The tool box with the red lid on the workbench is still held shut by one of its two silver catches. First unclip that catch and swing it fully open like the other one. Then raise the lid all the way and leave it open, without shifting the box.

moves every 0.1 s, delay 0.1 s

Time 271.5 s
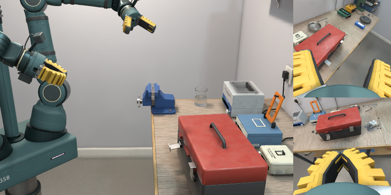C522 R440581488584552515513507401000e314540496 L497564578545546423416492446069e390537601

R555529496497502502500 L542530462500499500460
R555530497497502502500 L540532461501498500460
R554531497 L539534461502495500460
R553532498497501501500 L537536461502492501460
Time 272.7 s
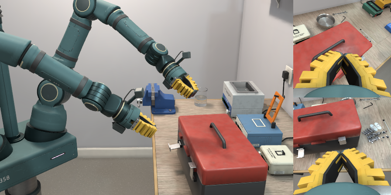C522 R505623487581559507509499400000e389552483 L540611530562556445437495423000e443542596

R539543505500499499500 L521549471505486503500e551530487
R532540504 L519544477504487502500
R523535505501499499500 L515537484504488502500
R516527505 L511529489504489502500
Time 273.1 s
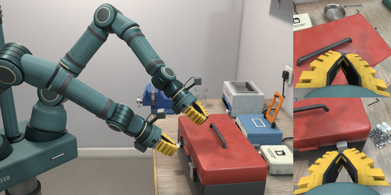C522 R520641489581559508510499401000e406568482 L548630519568562461452498412000e463554590

R508516503501500499500 L507518494503492501500
R503507500 L502508498
hold
R500499501
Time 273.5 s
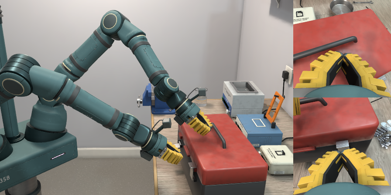C522 R523647490581558509511500401000e411575480 L551637517570564470460500408000e470559585

hold
R502501500501500495500 L500504499
R505503501501500487500 L498509499
R510504501502500482500 L498513499
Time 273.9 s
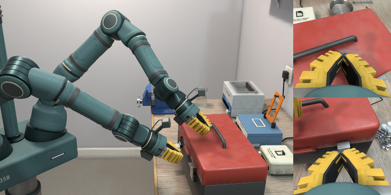C522 R523647490584554509511500401000e411576478 L550638517570564470460500408000e470559585

R516503501502500479500e500553458 L499513499
R519502502503500479500 L500511500
R518503503503500479500 L500509501
R515504501503500479500 L500509500
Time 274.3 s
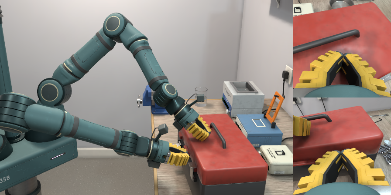C522 R530648491595529510511500401000e411596462 L550643517570564470460500408000e473562586

R512507500502500479500 L501511499
R509508500502500480500 L502515499
R506509500502500481500 L502518499
R502511499502500486500 L503519499
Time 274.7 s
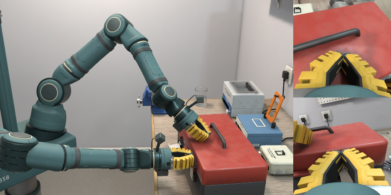C522 R534650491599501510510500401000e411623455 L550643517571563469460500408000e474563586

R499514499
R497515499 L502519499
R496520499
R496525499
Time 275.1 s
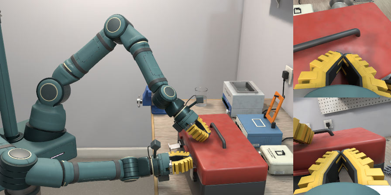C522 R533652491599489510510500400000e410636455 L550643517572562469460500408000e475564586

R496528499
R498525499
R497521499 L503520499
R496518499
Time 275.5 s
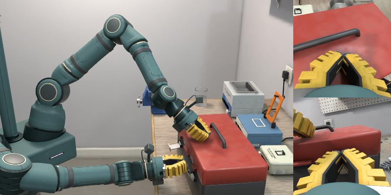C522 R527656491599489510510499400000e407638452 L550643517572562469460501408000e475564586

R496513499
R496512499
R497513500
R498516500
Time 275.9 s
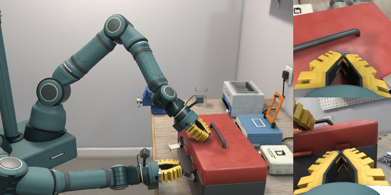C522 R524660490599491510510500401000e404640450 L550643517572562469460500408000e474564586

R500519499e498509501
R502519499e501508503
R504519500
R505517500
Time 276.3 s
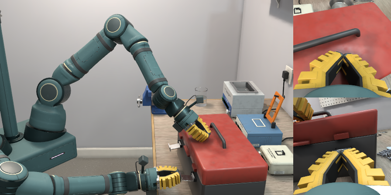C522 R523666490599491510510500401000e403643450 L550643517572562469460500408000e474564586

R505514500
R504509500
hold
R503504499
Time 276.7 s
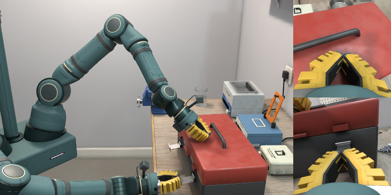C522 R524670490599491510510500401000e404647452 L550643517572562469460500408000e474564586

hold
R504503499500500500540 L502519499501500503519
R500502499500500500540 L502514499
R495502498500500501540 L500505500
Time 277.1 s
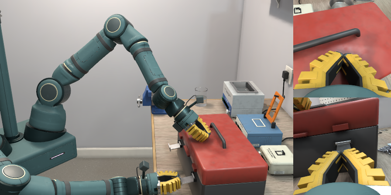C522 R524671490599491510510500401000e404647452 L550643517572563470460501408000e474564586

R490497495500500502540 L497494500501501501500
R485490491500501504540 L493485500504501499500
R482482484500503508540 L479476499513502492500
R481476476500505513540 L462477501527503485500
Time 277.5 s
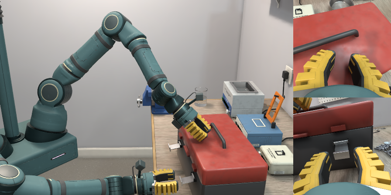C522 R519669488599495509509500400047e401644448 L548639517571564471459504409026e471560585

R482473469501506516540 L451489501537503480500
R486474467501506518540 L449502500540503479500
R488473467500507518540 L450515499541504478500
R490472470500507518535 L453524500540504478500
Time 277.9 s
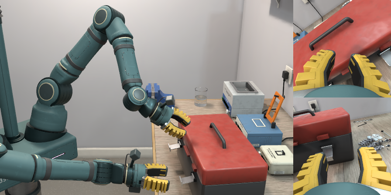C522 R512658475598518501501502400063e395619441 L528636517587550497464558427026e465554579

R490470471500507518500e493421520 L463534500539504478500
R491468471500506518500e495420531 L477544499540504478500
R492468473501506517500 L497544500538503479500
R494470478501506515500 L515535502534503481500
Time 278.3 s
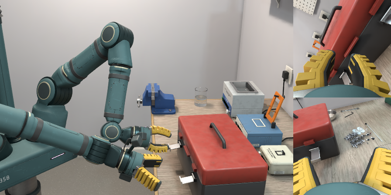C522 R508645463591541493492501400085e392588448 L516651517598518510485595473026e473566558

R495473484500505513500 L524522503524502487500
R495479490500504510500 L524511504
R497486494500503506500 L516504503502500499500
L508501501
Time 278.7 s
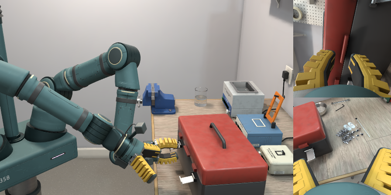C522 R505635457583555488485500401087e392566465 L525659518599500510500600500026e479581545

R500500499
hold
hold
L506500501
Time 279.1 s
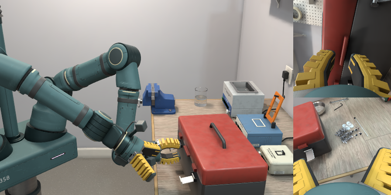C522 R505634457582556487484500401087e393563469 L526659518599500510500600500026e480581546

L516501501
L519500501
L514499501
L507494500
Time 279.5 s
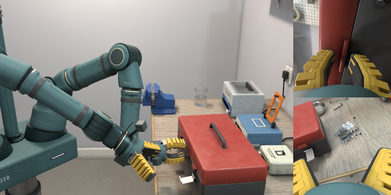C522 R505634457582556487484500401087e393563469 L532659519599500511500600500026e480581547

L503488500
L502481500
L503475500
L506467501
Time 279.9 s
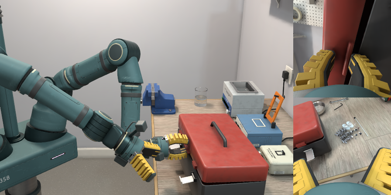C522 R505634457582556487484500401087e393564469 L533653519599500510500600500027e479578549

L510460501
L514455501
L518455502
L522457503
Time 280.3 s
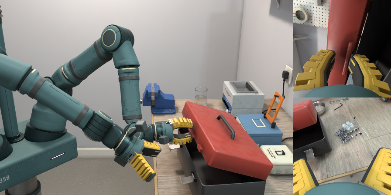C522 R505634457582556487484500401087e393564469 L537637519599500510500600500027e474567556

L525460503
L527467503
L525476503
L525483503
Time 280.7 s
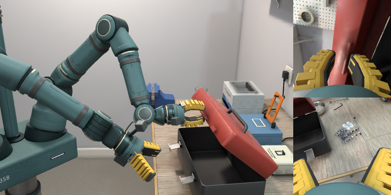C522 R505634457582556487484500401087e393564469 L547622520599500510500600500026e469559563

L523490503
L521494502
L519494502
L514495501
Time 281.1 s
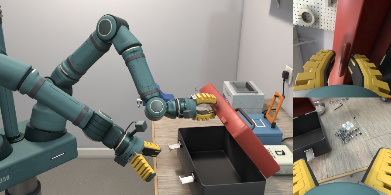C522 R505634457582556487484500401087e393564469 L556617521599500511500600500026e469559565

hold
hold
L500500500500500500482
L506499501
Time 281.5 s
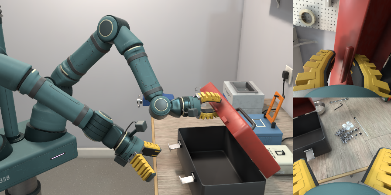C522 R505634457582556487484500401087e393564469 L559616521599500510500600500026e470560565

L514497502
L523493503
L529490503
L536489504500500503500
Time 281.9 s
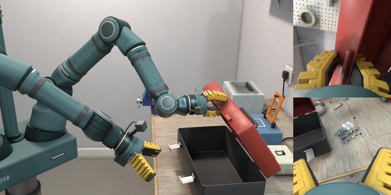C522 R505634457582556487484500401087e393564469 L566614522599499511501600500011e471561565

L542492504499500507500
L547495505499500509500
L548499505499501510500
L538503504499501508500
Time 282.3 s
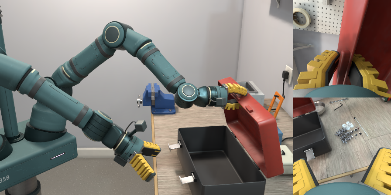C522 R505634457582556487484500401087e393564469 L583609524599508511492600499011e475565564

L519504502
L505504500500500501500
R500500500
hold
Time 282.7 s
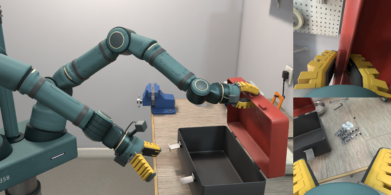C522 R505634457582556487484500401087e393564469 L591610525599513510488599499011e478570563

L501501500500500500500
hold
hold
hold
